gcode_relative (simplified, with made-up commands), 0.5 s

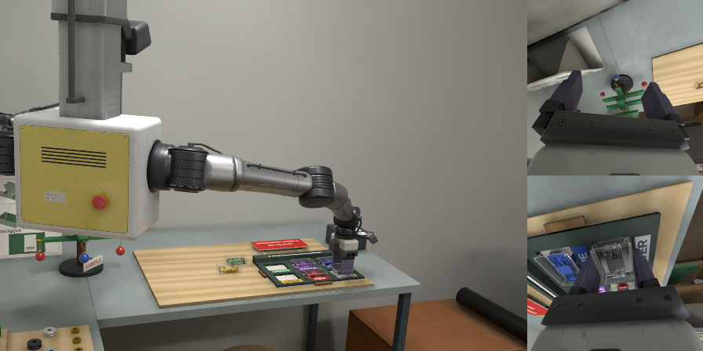R 522 -640 800, 0 0 -100, -87 -50 0, 51. L 585 271 1085, 0 0 -100, 0 -100 0, 94. Base. Camera -1318 -595 1493, 97 12 -22, 14 -99 7

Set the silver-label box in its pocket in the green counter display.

T1 G91 G1 X-1.5 Y-0.5 Z1.2 A0.0 B0.0 C0.0 S47.7
